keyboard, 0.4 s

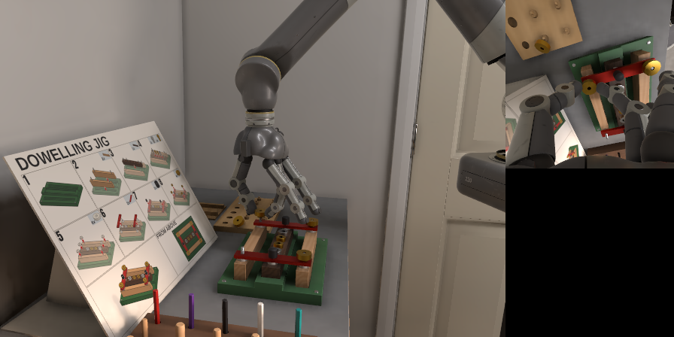R 22 288 875, 3 100 -1, 86 -3 -52, 22, tips 0 -24 175, 30 113 166, 0 21 178, -30 112 167. Base. Camera 1243, 0 23 97, 100 -2 0

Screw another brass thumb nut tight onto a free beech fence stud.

> f6 x15
